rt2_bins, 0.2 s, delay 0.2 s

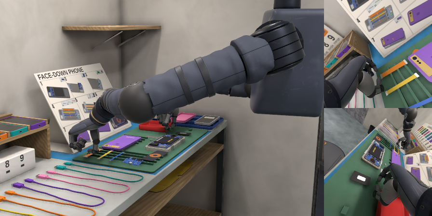R 462 -335 870, 0 2 -100, 22 98 2, 3, tips 17 33 107, 18 57 109, 7 45 63, -10 43 56, -22 42 51. L 646 40 873, 7 -1 -100, -99 13 -7, 11, tips 17 -28 106, 17 -65 108, 6 -44 74, -10 -40 66, -21 -39 59. Base. Camera 54 1215 1291, 27 -94 -20, -96 -27 0

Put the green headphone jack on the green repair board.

0 128 128 124 128 128 128 255 128 128 128 128 128 128 128 128 128 128 128 128 128 128 128 128 128 128 128 128 128 226 128 128 128 128 128 128 128 128 128 128 128 128 128 128 128 128 128 128
